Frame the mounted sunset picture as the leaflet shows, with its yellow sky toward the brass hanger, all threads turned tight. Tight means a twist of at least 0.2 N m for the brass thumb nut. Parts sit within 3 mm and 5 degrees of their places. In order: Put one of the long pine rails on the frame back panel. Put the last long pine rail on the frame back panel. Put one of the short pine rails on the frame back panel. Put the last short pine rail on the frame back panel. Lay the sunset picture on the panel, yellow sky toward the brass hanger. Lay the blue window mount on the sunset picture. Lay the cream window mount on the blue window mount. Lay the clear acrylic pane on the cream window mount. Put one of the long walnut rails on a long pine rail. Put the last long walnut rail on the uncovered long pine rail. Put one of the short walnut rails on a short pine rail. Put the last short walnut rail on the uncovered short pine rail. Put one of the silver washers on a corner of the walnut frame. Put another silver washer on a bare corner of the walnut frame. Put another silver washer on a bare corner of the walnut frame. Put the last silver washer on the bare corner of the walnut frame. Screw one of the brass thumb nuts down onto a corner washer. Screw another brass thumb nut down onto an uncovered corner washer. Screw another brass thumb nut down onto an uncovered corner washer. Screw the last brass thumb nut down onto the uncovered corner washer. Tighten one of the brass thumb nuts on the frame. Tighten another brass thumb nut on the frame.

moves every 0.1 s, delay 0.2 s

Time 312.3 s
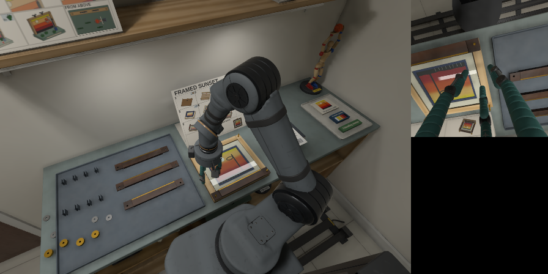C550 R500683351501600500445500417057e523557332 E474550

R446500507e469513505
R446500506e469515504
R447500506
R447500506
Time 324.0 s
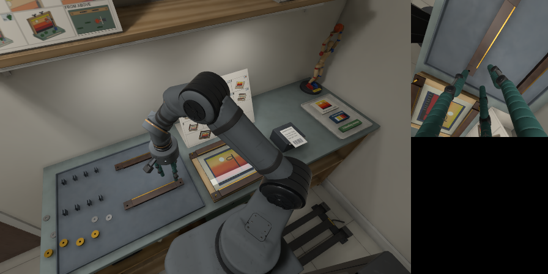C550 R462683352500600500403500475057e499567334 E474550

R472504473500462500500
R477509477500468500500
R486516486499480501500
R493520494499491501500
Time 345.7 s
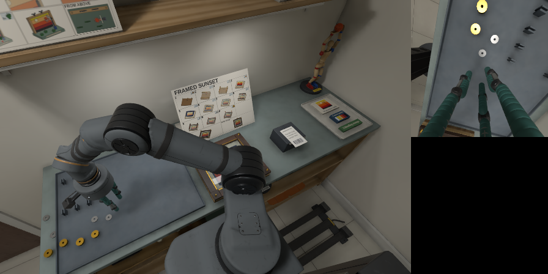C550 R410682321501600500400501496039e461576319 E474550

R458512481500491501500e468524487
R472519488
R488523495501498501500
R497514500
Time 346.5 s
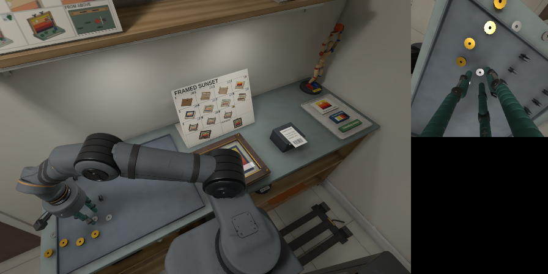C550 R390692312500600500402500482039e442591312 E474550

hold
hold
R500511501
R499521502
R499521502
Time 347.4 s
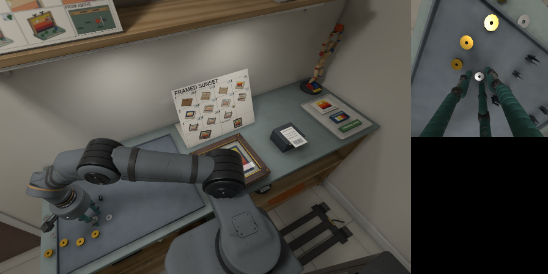C550 R390700313500600500402500482039e440596312 E474550

hold
hold
R500501500500500500475
hold
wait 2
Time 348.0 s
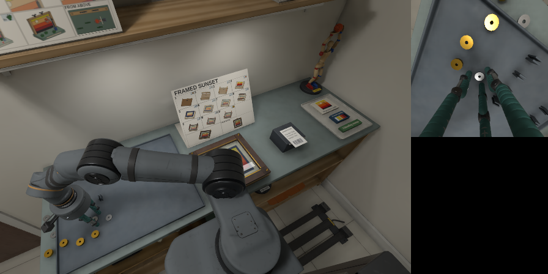C550 R389700313500600500402500482037e440596312 E474550

hold
hold
hold
hold
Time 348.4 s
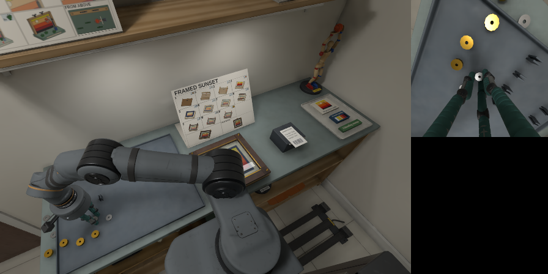C550 R390700313500600500402500482022e440596312 E474550

hold
hold
R500486500
R501472501
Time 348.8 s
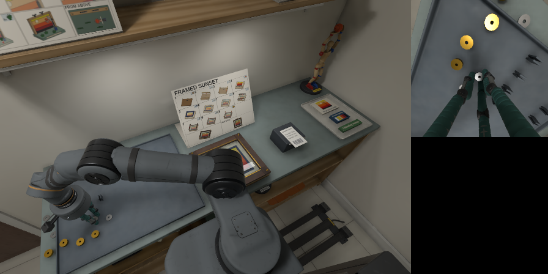C550 R390700313500600500402500482022e440596312 E474550

R509463506
R519463512
R531475521
R540490528
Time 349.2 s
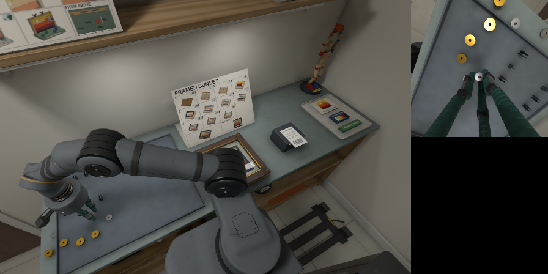C550 R392688315499600500402499482022e444589313 E474550

R545499531
R545500531
R545500530e534490518
R544500531
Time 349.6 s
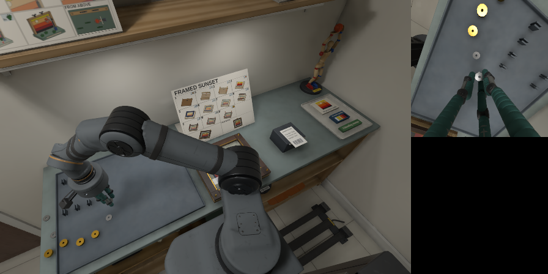C550 R409683326499600500402499482022e457579320 E474550

R545500531
R544500530
R544500531
R545500531
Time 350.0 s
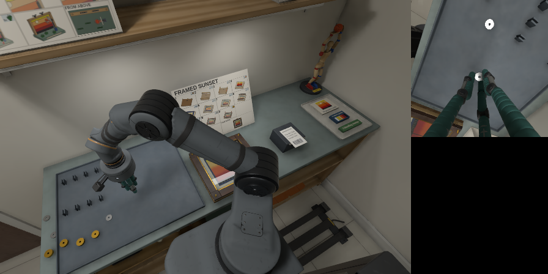C550 R429683340499600500402499482022e473574327 E474550

R545500531
R545500531
R544500531
R544500530
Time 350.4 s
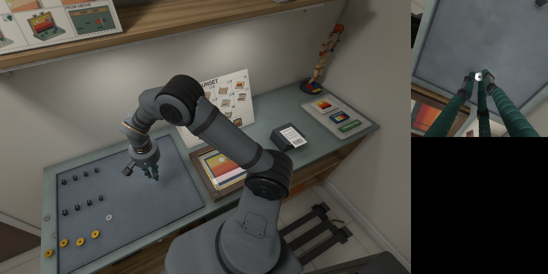C550 R449683353499600500402499482022e486569334 E474550

R544500531
R544500531e531499514
R544500531
R544500531
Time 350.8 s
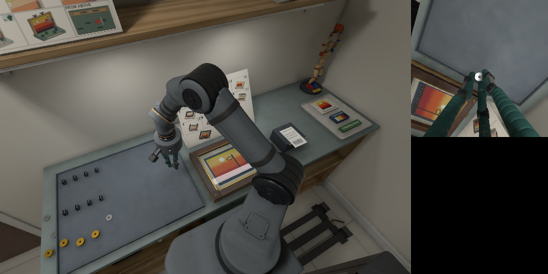C550 R469683366500600500402500482022e499566342 E474550

R545500531
R544500531
R544500530
R545500531
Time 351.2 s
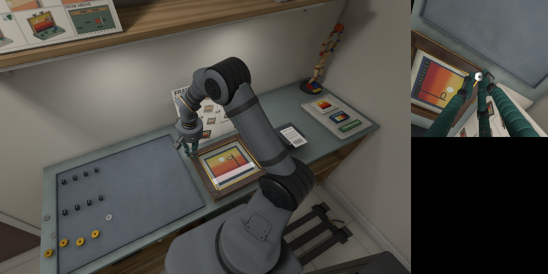C550 R488683380500600499402499482022e512566348 E474550

R544500531
R545500531
R544500531
R544500531e528511512
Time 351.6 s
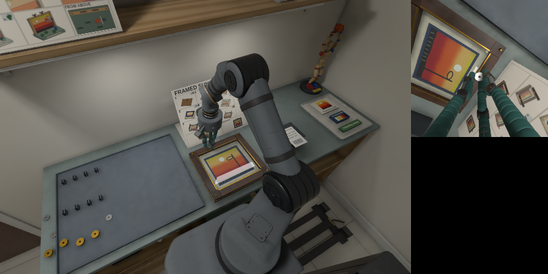C550 R508683393500600499402499482022e525567355 E474550

R544500530
R545500530
R544500531
R542501530
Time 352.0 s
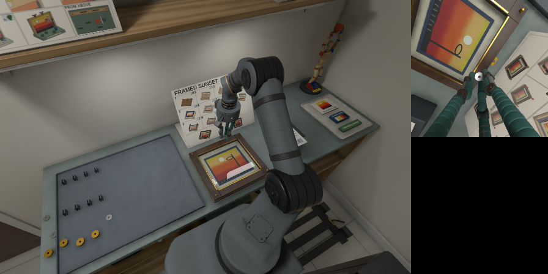C550 R527683406500600499402499482022e537572362 E474550

R533505523
R522508515
R511505508
hold
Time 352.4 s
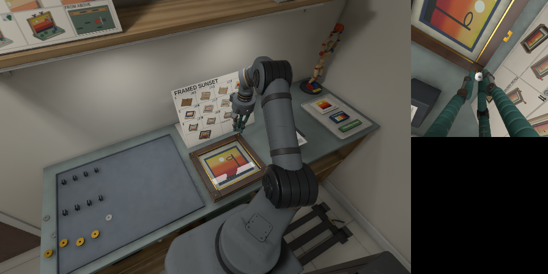C550 R544685417499600499402499482022e546577368 E474550

hold
hold
hold
hold
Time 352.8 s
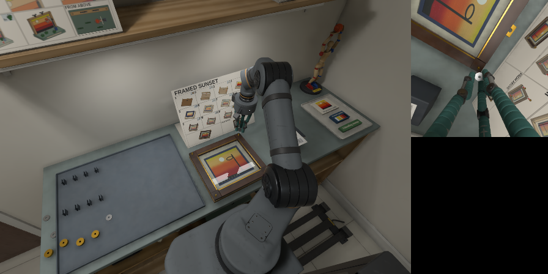C550 R546685418500600500402500482022e548579370 E474550

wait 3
R497506494
R495511489
R497511491
R499509497
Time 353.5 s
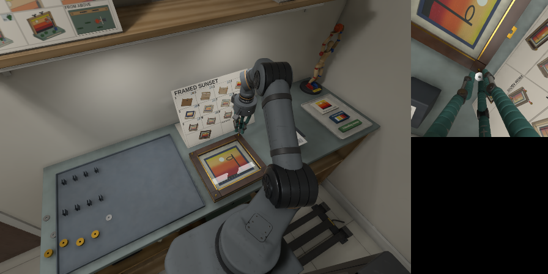C550 R545687417500600500402500482022e548579369 E474550

R500509500
R500508501
R500505500
hold
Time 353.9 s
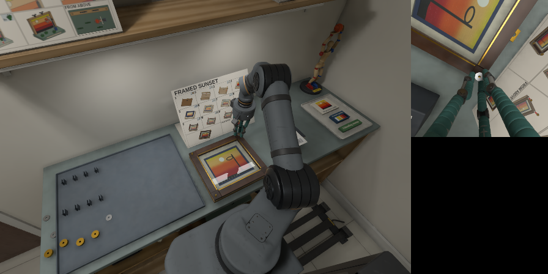C550 R544691415500600500402500482022e547581369 E474550

hold
hold
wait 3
R500500500500500500512
hold
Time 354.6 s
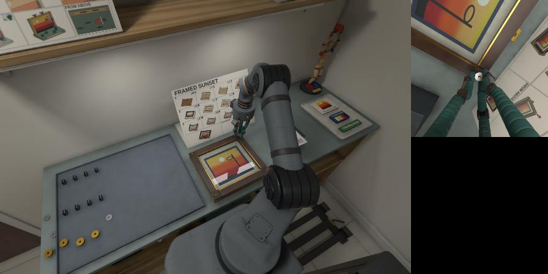C550 R544692415500600500402500482022e547581370 E474550

hold
hold
hold
R500501500
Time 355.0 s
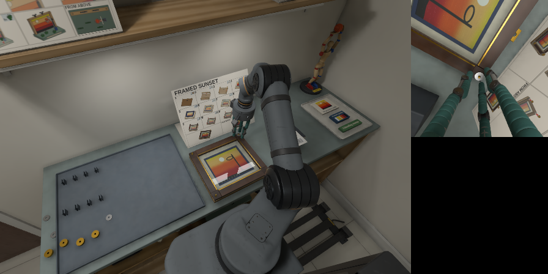C550 R544692415500600500402500482034e547581370 E474550

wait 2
R497488497
R491476493500500500504
R477477483
R463487473
R456495469e477487481
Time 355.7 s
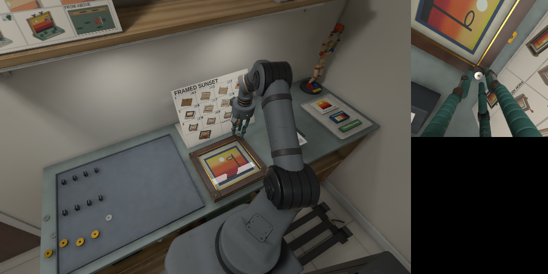C550 R542687414500600500402500482036e546577367 E474550

R454499468
R455500467
R455500466
R455500467
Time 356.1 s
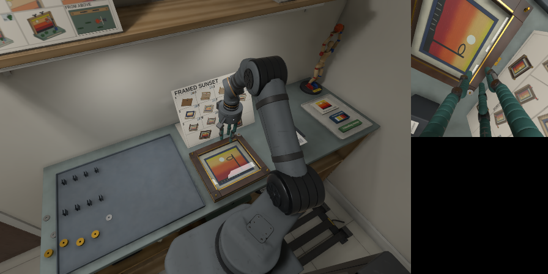C550 R525683401500600501402501482038e537570359 E474550

R455500467
R455500467
R455500467
R455500467
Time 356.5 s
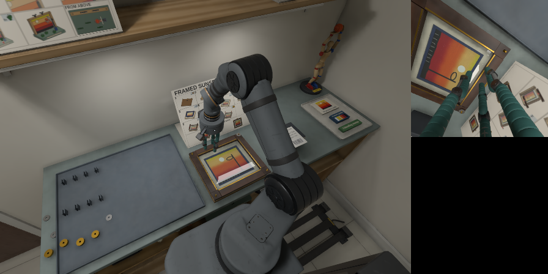C550 R505683387500600501402501482038e524566352 E474550

R455500467e473500483
R455500467e474502482
R455500466
R455500467
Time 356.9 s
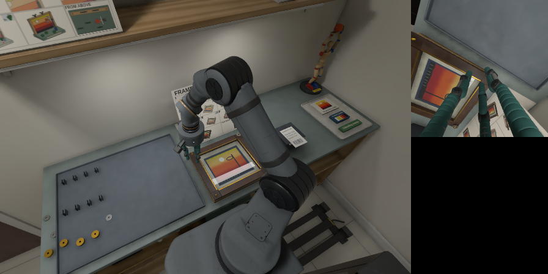C550 R485683373500600500402501482038e511565345 E474550

R455500467
R456500467
R455500467
R455500467
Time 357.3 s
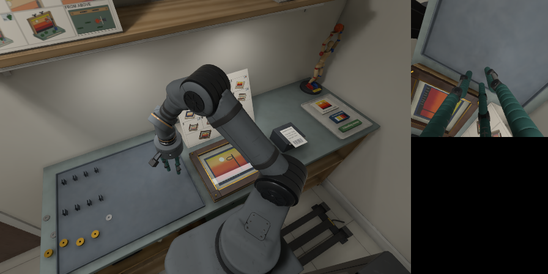C550 R465683358501600500402501482038e498565337 E474550

R455500467
R455500467
R455500467
R455500467e472513482
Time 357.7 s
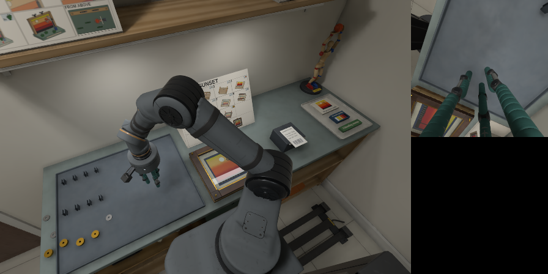C550 R445683344501600500402501482038e484568330 E474550

R455500467
R456500467
R456501468
R457505469
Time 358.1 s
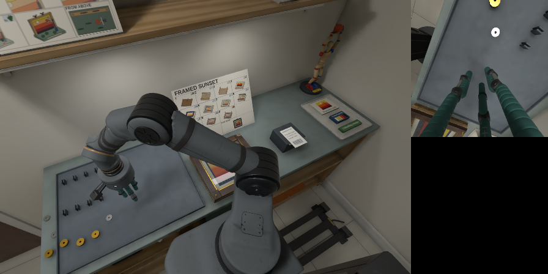C550 R425684330501600500402501482038e471574323 E474550

R461510471
R474518481
R488523492
R497515499
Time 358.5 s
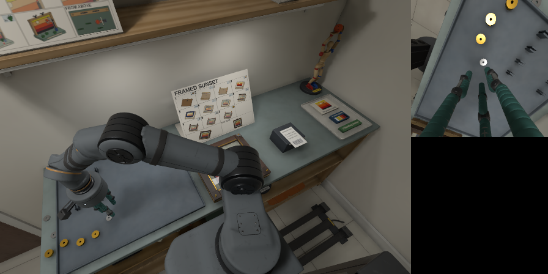C550 R407686316501600500402501482038e456581315 E474550

hold
R500500500
hold
hold
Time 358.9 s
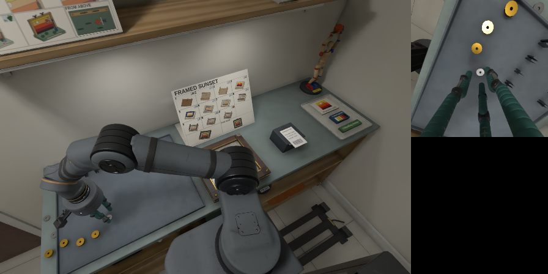C550 R403692314501600500402501482038e452585314 E474550

hold
hold
R499510502
R499520503
R499521502
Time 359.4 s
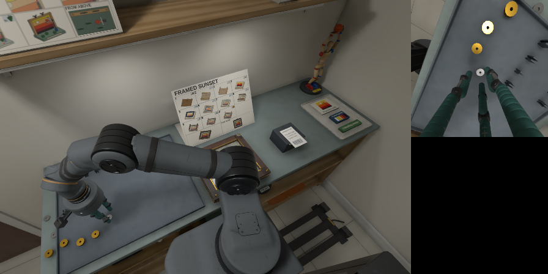C550 R403692314500600500402500482038e452585314 E474550

R500515501
R501507500
hold
R500501500
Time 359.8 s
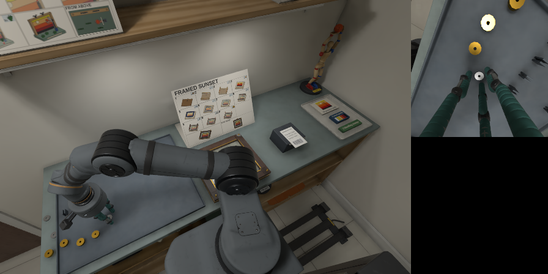C550 R403700315501600500402501482038e450591314 E474550

hold
hold
R500501500500500500475
hold
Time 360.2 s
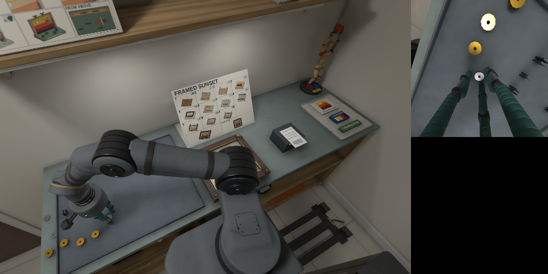C550 R403700315500600500402500482038e450591314 E474550

hold
hold
hold
hold
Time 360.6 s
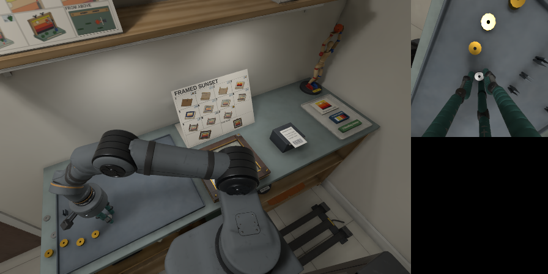C550 R403700315500600500402500482023e450591314 E474550

hold
hold
hold
hold
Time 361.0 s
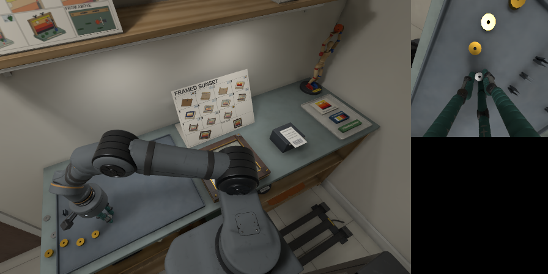C550 R403700315500600500402500482022e450591314 E474550

R500487500
R502472501
R510462503
R521462506
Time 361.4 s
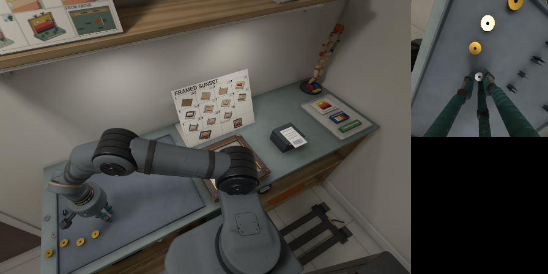C550 R403697315500600500402500482022e451589314 E474550

R536475511
R547491515e538482508
R552499517
R552500517
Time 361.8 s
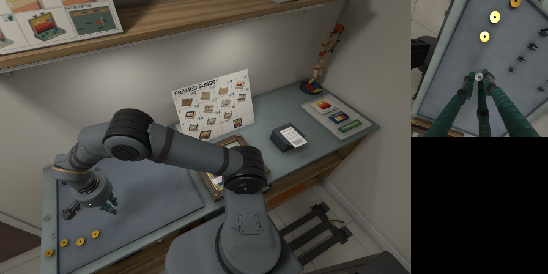C550 R415684318499600500402499482022e461576316 E474550

R551500516
R551501515
R552501516
R552500517
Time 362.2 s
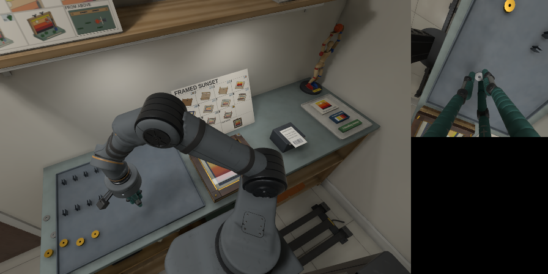C550 R438683325499600500402499482022e478569319 E474550

R551500517
R551500516
R551500516
R552500516
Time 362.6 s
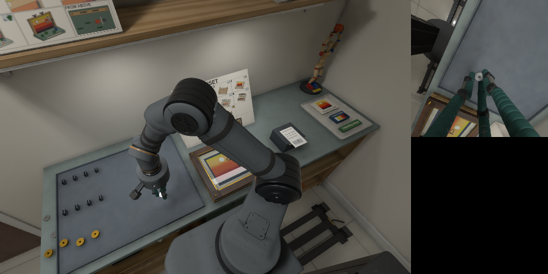C550 R460684332499600500402499482022e493563322 E474550

R552500516
R551500516e534494505
R551500516e532495507
R552500516e532493508
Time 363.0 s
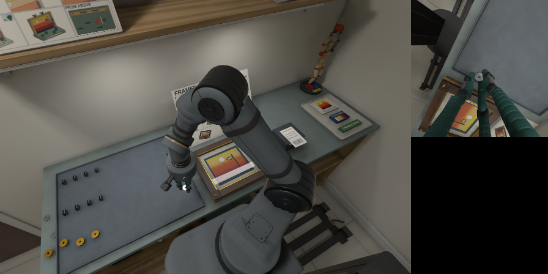C550 R483683339499600500402499482022e507558325 E474550

R551500517
R551500517
R552500516
R552501516
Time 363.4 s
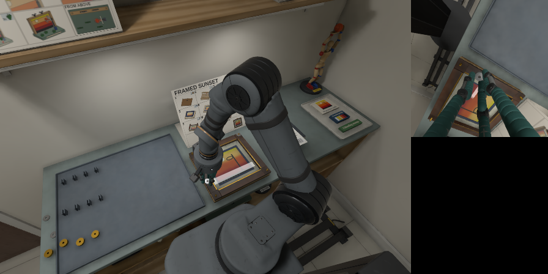C550 R506683346499600500402499482022e522556328 E474550

R551500517
R551500517
R552500516
R552500516
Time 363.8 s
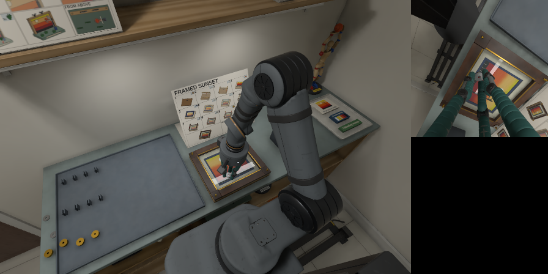C550 R528683353499600500402499482022e537555333 E474550

R552500517
R552500518
R552500517
R550501516
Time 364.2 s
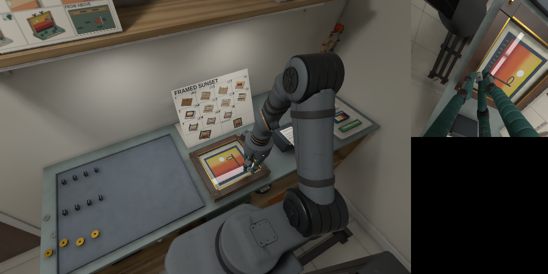C550 R551683359499600499402499482022e553555335 E474550

R539504513
R526508509
R513506505
hold
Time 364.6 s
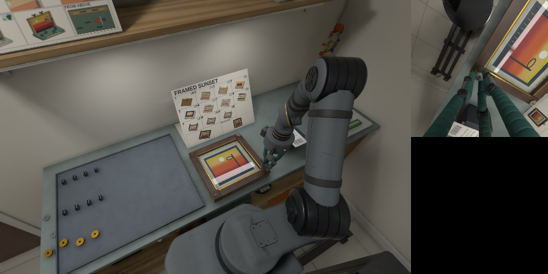C550 R570684365499600499402499482022e566558337 E474550

hold
hold
hold
hold
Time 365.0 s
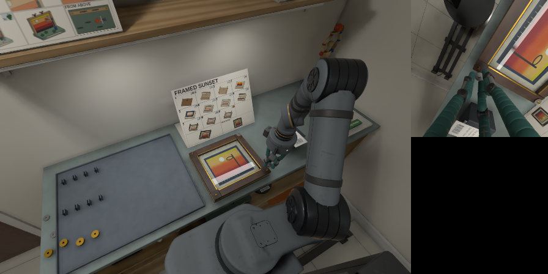C550 R572685366500600500402500482022e568560338 E474550

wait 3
R497505494
R495510489
R496510491
R498509496
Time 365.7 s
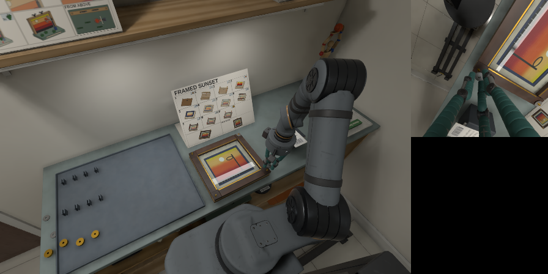C550 R571687364500600500402500482022e568560338 E474550

R500509500e501506508
R500509501e501506510
R500505501e500503506
Re499499504
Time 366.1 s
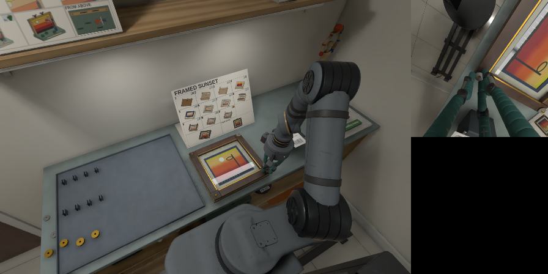C550 R570692362500600500402500482022e568563341 E474550

hold
hold
hold
hold
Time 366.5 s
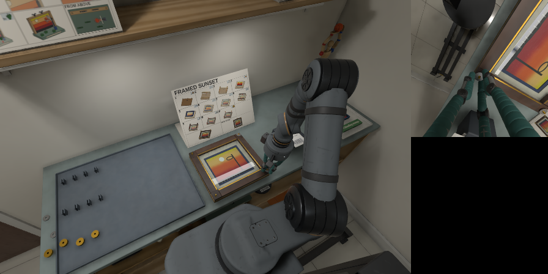C550 R570692362500600500402500482022e568562342 E474550

hold
R500501500500500500512
hold
hold
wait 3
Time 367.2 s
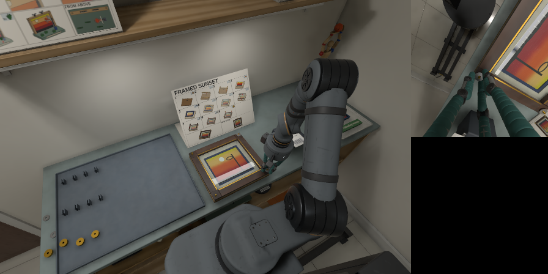C550 R570692362500600500402500482022e568562343 E474550

hold
hold
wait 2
R500492500
R500483500
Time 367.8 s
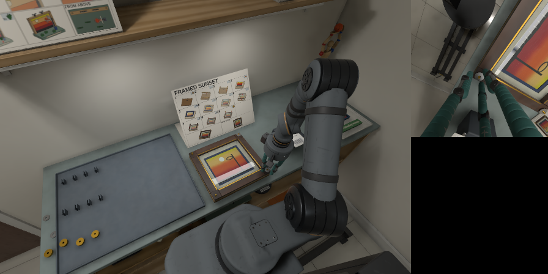C550 R570691362500600500402500482033e568562343 E474550

R500480500
R500482499
R500490500
R500497500
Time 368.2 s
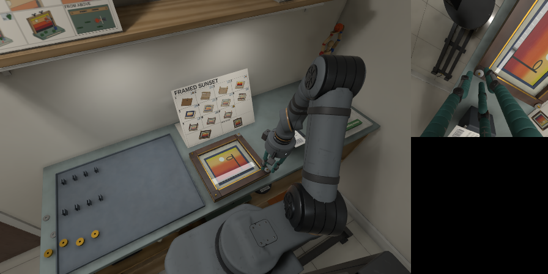C550 R570686363500600500402500482034e567558339 E474550

hold
hold
B500503500
B500512500
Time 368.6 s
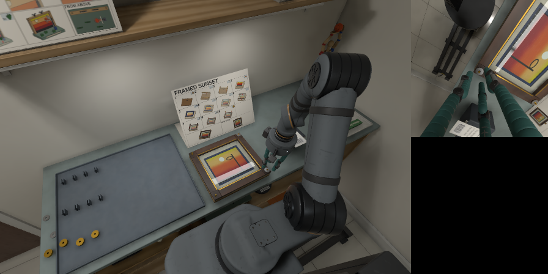C550 R570683362500600500402500482034e567556337 E474550

B500524500
B499536501
B499546501
B500554501
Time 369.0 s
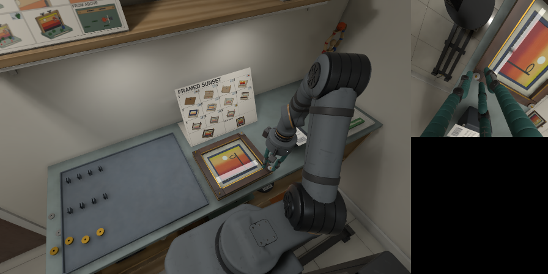C550 R570683362500600500402499482034e568556337 E474550

B500559501
B499563501
B499564501
B500563501
